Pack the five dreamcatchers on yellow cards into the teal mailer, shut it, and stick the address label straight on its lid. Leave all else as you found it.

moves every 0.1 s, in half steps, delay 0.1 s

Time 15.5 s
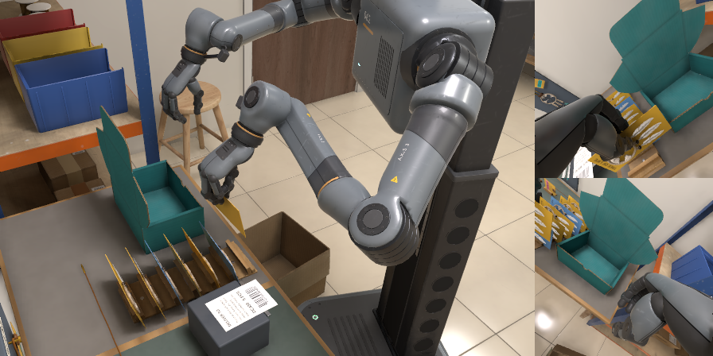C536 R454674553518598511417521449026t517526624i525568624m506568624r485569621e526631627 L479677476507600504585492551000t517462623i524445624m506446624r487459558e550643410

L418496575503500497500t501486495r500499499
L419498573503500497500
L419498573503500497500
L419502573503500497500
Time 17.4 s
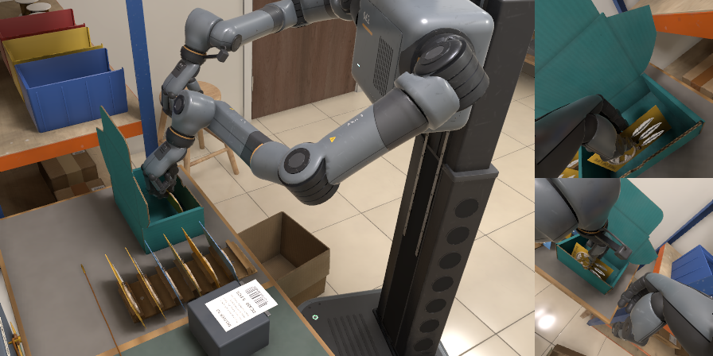C536 R454674553518598511417521449026t517526624i525568624m506568624r485569621e526632627 L446700507513599508585485551000t517462623i524446624m506446624r487458557e523644448

hold
hold
L504498501t501493498i500504499m500503499
L503498503t500499500i500501500m500501500
L494502498497500507500t500501500i500499500m500499500
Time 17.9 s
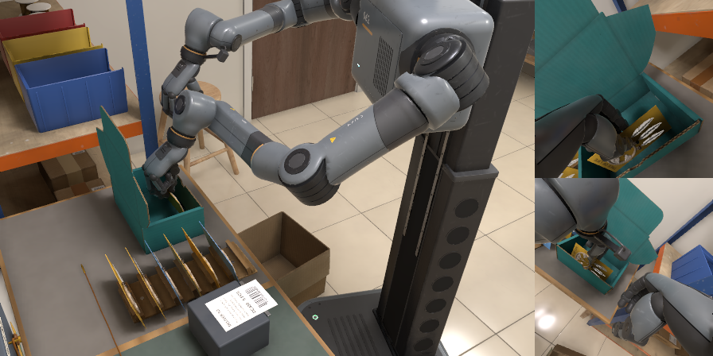C536 R454674553518598511417521449026t517526624i525568624m506568624r485569621e526632627 L447700507513599508585485551001t517463623i524445625m506446624r487458557e523644448

L482506491492500514500t500501500i500498500m500498500
L478514485487500521500t500502500i500497500m500497500
L477518487484500524500t500502500i500497500m500497500
L479518487485500526500t500504500i500496500m500497500
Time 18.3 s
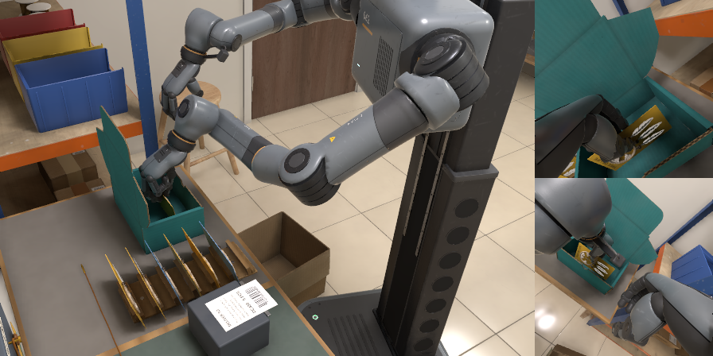C536 R454674553518598511417521449026t517526624i525568624m506568624r485569621e526632627 L443703505501600501586498551006t517465623i524443625m506443624r487458557e523644448

L479512487487500523500t500502500i500496500m500496500r500501502
L485494490492500514500e494492498
L492466493
L508434486505500493500r500500501
